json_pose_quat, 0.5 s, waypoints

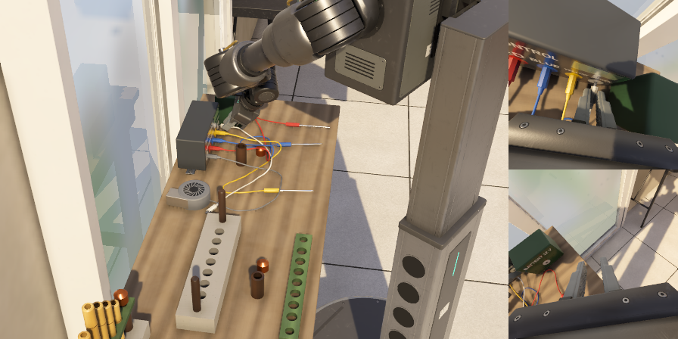R 512 -291 196, 67 0 -74, 0 -100 0, 25. L 571 13 44, 58 11 -81, 51 -82 26, 11. Base. Camera -619 1246 1221, 52 -59 -62, -75 -66 0
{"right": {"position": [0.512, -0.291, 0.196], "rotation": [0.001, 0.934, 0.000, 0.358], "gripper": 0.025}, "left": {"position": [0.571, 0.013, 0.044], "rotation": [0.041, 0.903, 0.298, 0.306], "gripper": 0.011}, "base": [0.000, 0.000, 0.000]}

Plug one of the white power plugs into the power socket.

{"right": {"position": [0.512, -0.291, 0.195]}, "left": {"position": [0.583, 0.021, 0.044], "rotation": [0.039, 0.900, 0.300, 0.315], "gripper": 0.000}, "base": [0.000, 0.000, -0.001]}
